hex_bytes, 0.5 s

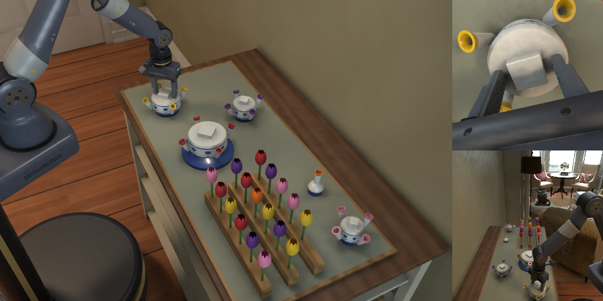R -211 987 1290, 0 100 0, -94 0 34, 60. Base. Camera 1075, 0 70 71, 100 0 0

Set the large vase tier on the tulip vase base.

803807809800800800BD6800800800
